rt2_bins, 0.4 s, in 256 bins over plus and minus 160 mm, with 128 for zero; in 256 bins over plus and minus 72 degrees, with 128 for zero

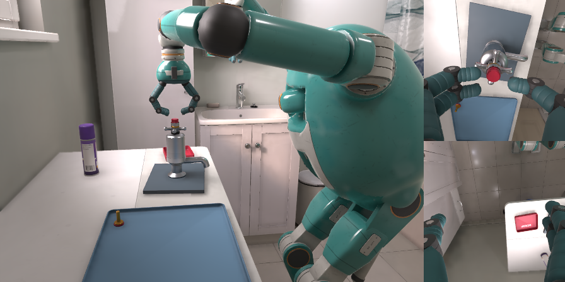R 275 -343 329, 0 0 -100, 0 100 0, 126, tips 0 -75 146, 12 74 147, -12 74 147. L 491 22 191, 0 0 -100, -100 -6 0, 31, tips 0 24 130, 12 -23 130, -12 -23 130. Base. Camera 469 931 374, -8 -96 -28, -100 9 0

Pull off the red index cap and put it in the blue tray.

0 128 128 128 128 128 128 0 128 128 128 128 128 128 128 128 128 128 128 126 128 128 128 194 128 128 128 128 128 128 128 128 128 128 128 128
